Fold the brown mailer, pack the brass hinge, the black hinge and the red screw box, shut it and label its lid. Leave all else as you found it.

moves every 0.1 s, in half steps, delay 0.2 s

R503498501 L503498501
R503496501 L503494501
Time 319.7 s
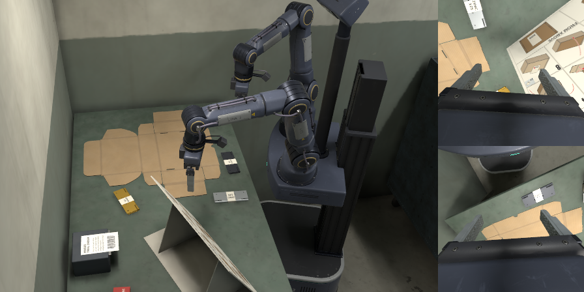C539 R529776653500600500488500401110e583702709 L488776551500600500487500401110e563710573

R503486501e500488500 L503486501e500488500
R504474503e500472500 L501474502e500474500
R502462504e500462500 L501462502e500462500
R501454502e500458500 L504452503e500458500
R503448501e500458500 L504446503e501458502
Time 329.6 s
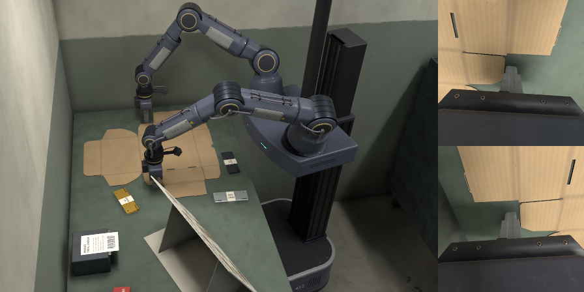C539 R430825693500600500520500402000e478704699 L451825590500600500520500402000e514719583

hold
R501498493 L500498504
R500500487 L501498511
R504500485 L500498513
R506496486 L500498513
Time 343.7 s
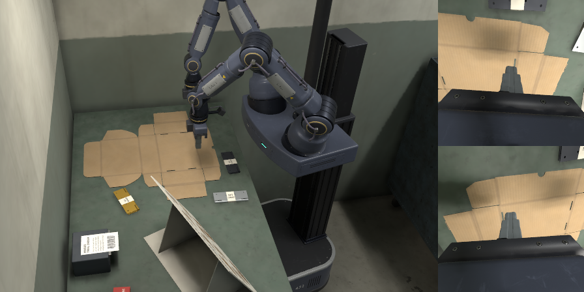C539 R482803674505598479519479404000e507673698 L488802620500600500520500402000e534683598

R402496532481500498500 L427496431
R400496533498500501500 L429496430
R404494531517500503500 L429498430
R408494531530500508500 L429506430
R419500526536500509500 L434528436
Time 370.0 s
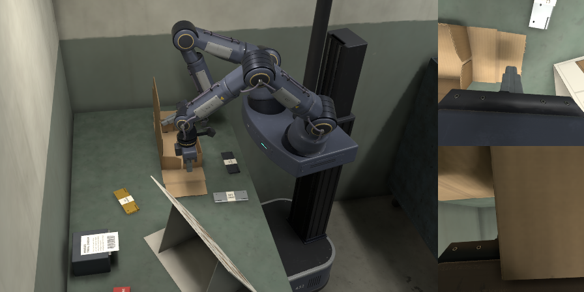C539 R450812672411543481521500402002e474714680 L483803583504600501521500402000e535688575

L500582469498500505500e469550477
L501584488
L502562499499500503500
L503538501
L503522501
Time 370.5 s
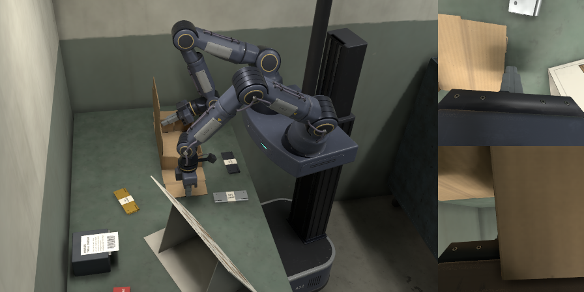C539 R450812672412543481521500402002e474714680 L483821575501600500520500402000e529698570

L501516502
L499508507
L499502512
L498502519
L497500521
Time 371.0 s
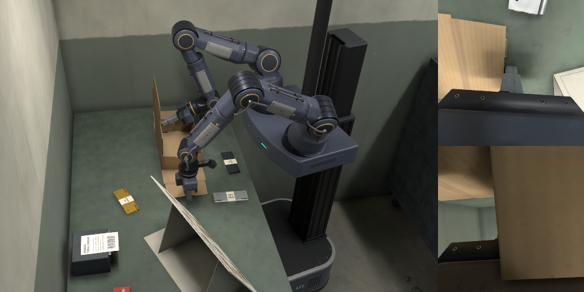C539 R450812672411542481521500402002e474714680 L483826576500600499521499402000e526702571

L500494518
R501500497 L499484516
L498472514
L497466517
L496464520
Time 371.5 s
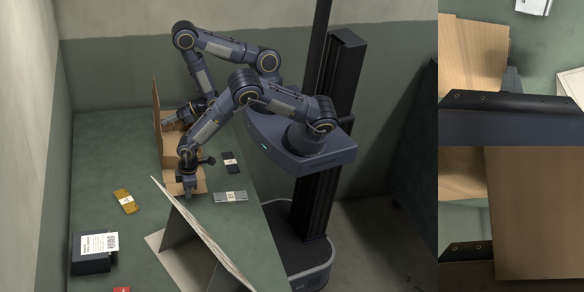C539 R450812673411543483519500402002e474714680 L482823578500600499521499402000e527700573

L496464524
L495468527
L495472531
L493476537
L493480541
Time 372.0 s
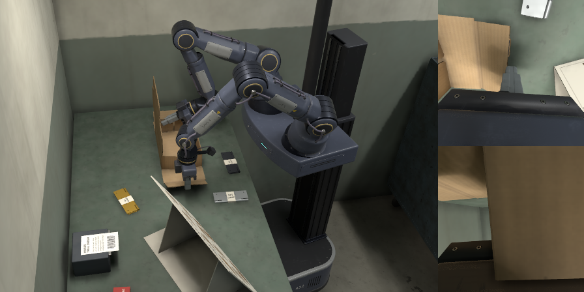C539 R450812673411543483519500402002e474714680 L481814582501600499520498402000e530694575

L492486548
L490496554
L490502554
L492504548
L498514532
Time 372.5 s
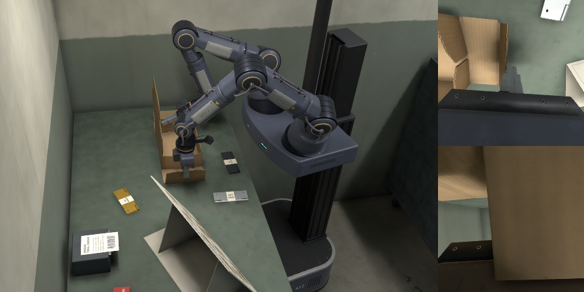C539 R450812673411543483519500402002e474714680 L479811593500600499520499402000e529693582

L502524513
L503534496
L505542487
L506544484
L506542486
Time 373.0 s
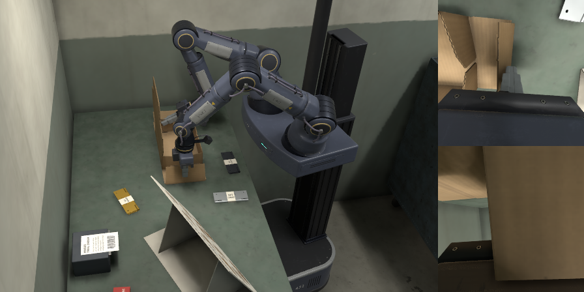C539 R450812673412543482520500402002e474714680 L478818596500600500521500402000e525697584

L505534491
L503522496
L501510506
L500502513
L500494513
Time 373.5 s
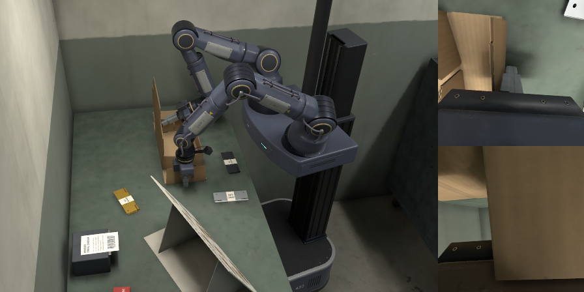C539 R450812673411543482520500402002e474714680 L479826593500600500521500402000e522702583

L501484511
L501476511
L499470512
L498464514
L498460519501502502514
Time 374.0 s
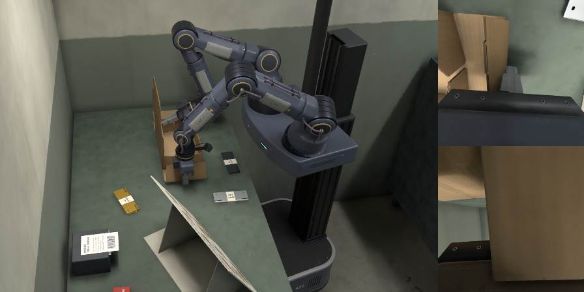C539 R450812673411543482520500402002e474714680 L479823595500600499521499402000e523700584

L496462524
L494462529502500499529
L495464531
L496470533503502501535
L497482535
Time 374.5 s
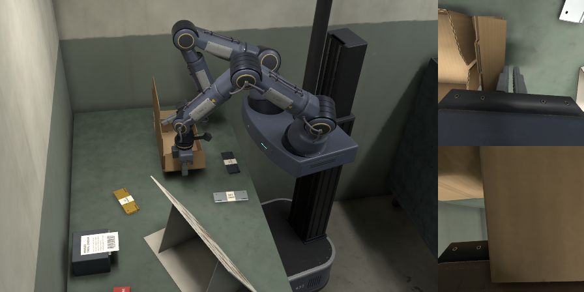C539 R450813674412544483519501402002e474714680 L478813598501600499521499402014e526695586

L498488523
L497486517
R500500496499498507500 L497486512
hold
L501496502
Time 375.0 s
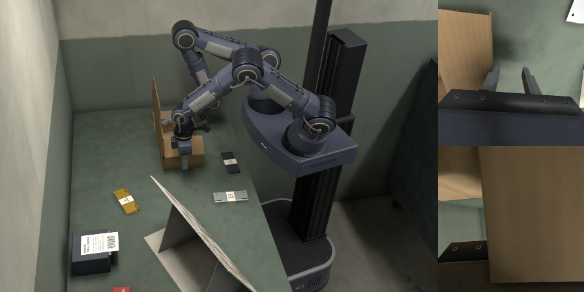C539 R450812673411543482520500402002e474714680 L477808605500600500520500402042e528692589

hold
hold
L500486504
L499474512499500503500
L497472521499500512500
L493476528496500520500
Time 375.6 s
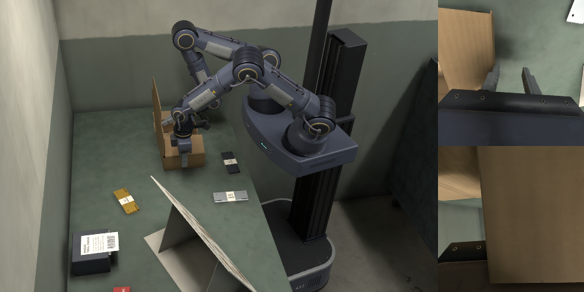C539 R450812673412543482520500402002e474714680 L476805606500600499520499402042e529690590

L490484534495500527500
L487496537494500534500
L486508536493500537500
L487518533491500537500
L489530528493500537500
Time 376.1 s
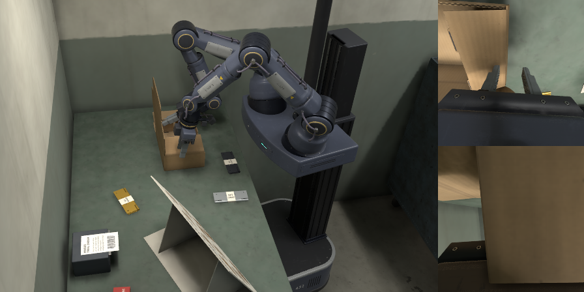C539 R450812672412543482520500402002e474714680 L473802615473596495520500402042e534684604

L493538521493500537500
L494544510493500532500
L496542500494500525484
L497542495496500515500
L501540493
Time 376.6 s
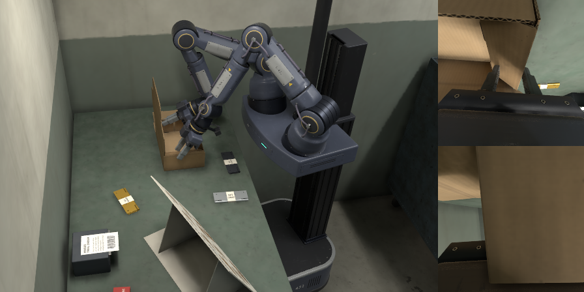C539 R450812673412543482520500402002e474714680 L470811620448585490520500402042e538692636

L503534496
L505530496
L505530493
L505532491499502498505e486532509
L505532491e486530509
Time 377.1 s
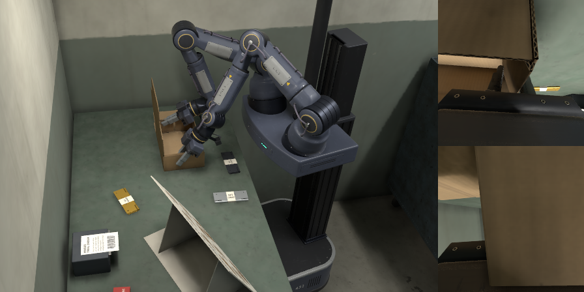C539 R450813673412543482520500402002e474714680 L470819618443581488521500402027e537705649

L505532493e488530508
L505532491e489532510
L505528491501500502486
L503516488
L504506485500500504467
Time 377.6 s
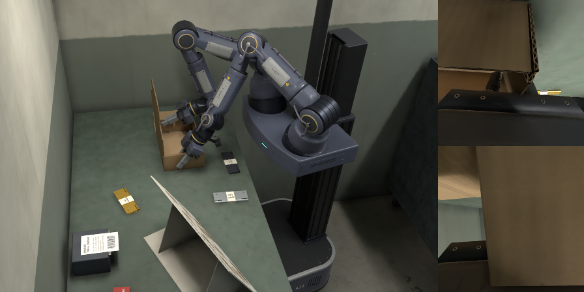C539 R450813673412543482520500402002e474714680 L470821618446583489520500402033e535705648

L503506483
L501508488499500507500
hold
hold
L500510500
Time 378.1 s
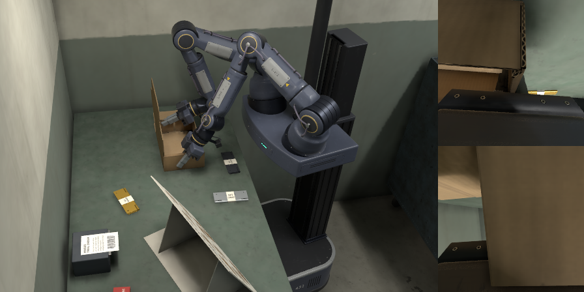C539 R450813673412543482520500402002e474714680 L471821616446583488522500402009e535704647

L500512500500504504507
L500518500
L500524500500504504512
L500526500
hold
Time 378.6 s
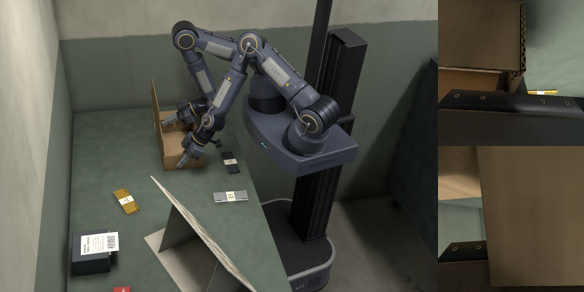C539 R450813673412543482520500402002e474715680 L471821616445583488522500402008e535705648

hold
L500520496498500505479
hold
hold
hold
hold
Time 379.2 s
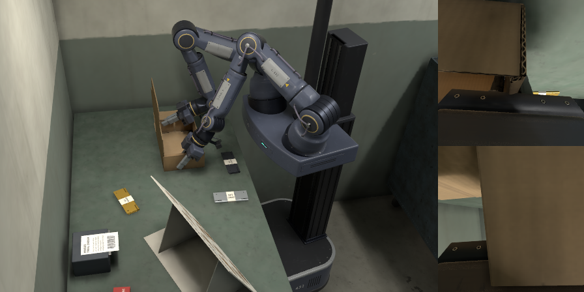C539 R450813673412543482520500402002e474714680 L471822617445583490520501402020e534705647

hold
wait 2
R498496496499498507534 L500514500
R501498497500498504500 L500512500
R509504500501498493500
R518510505504498480500
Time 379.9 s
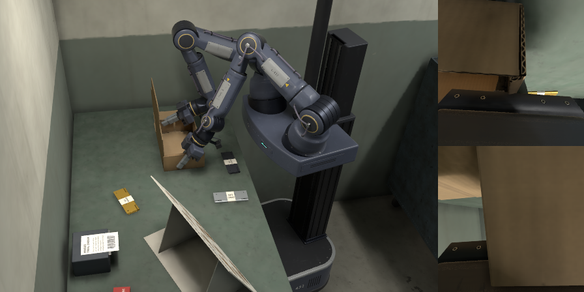C539 R450813673412543482520500402002e474714680 L471822616446583488521500402009e535706647

R523512507506498475500
R525512506507498472500
R528512507507498468500
R528512507507500468500
R525512506508500470500
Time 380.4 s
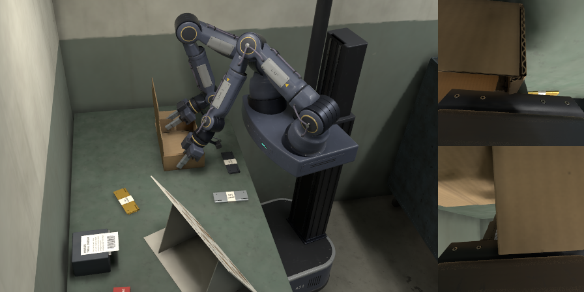C539 R455816674423562483522500402036e479703682 L471822616446583489520500402008e535705647

R525510501506498471500
R523502482504498480500
R520490468503500492500
R518472473504500489500
R516452492507500479500
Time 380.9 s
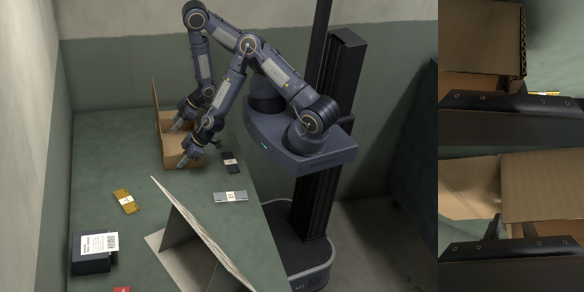C539 R461818673440579486523500403036e485694680 L471822616446583489520500402008e535705647

R512434507514502473500
R509424514520504473464
R501434530522506472500
R493450554522506472500
R484470577523506473500
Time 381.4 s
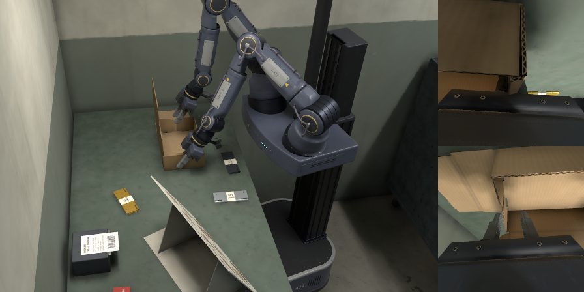C539 R464803673458590497522507403036e509672676 L471822617446583489520500402008e535705647

R482490586525506473500
R481502589526504472500
R482504586525504473500e457534481
R483508588519504480500
R481516594515504484500
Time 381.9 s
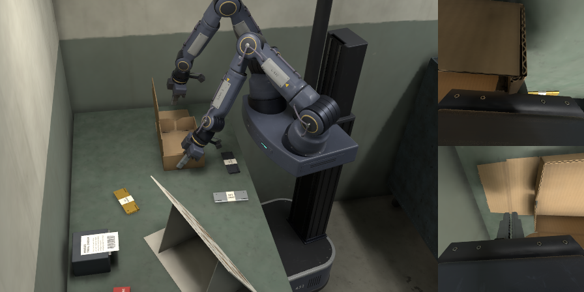C539 R459798694483597519521522405000e507676668 L471822617446583489520500402008e535705647

R483538584509502491500
R486564567
R493586541
R498596519
R501572502
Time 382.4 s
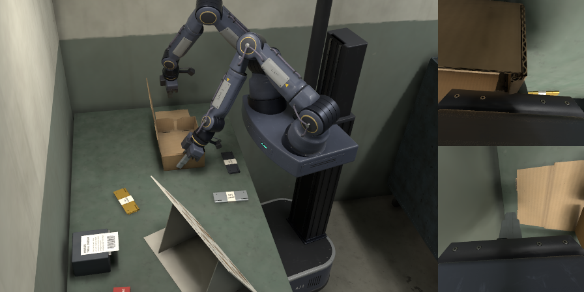C539 R455810716494596528522528407000e490689675 L471822617446583489520500402008e535705647

R502542499
R502522499
R502516499498500501500
R503508492493500499500
R505502487485500496500
